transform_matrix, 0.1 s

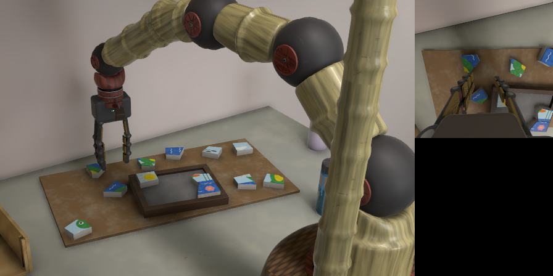R 799 -13 72, 0 -1 -100, -28 -96 1, 53. Camera -343 728 851, 64 -61 -47, -67 -74 4
matrix: 0.960 -0.281 -0.005 0.799 -0.281 -0.960 -0.007 -0.013 -0.003 0.008 -1.000 0.072; gripper: 0.053

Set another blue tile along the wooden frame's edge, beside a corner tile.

matrix: 0.971 -0.240 0.006 0.839 -0.240 -0.971 -0.005 0.004 0.007 0.003 -1.000 0.066; gripper: 0.056
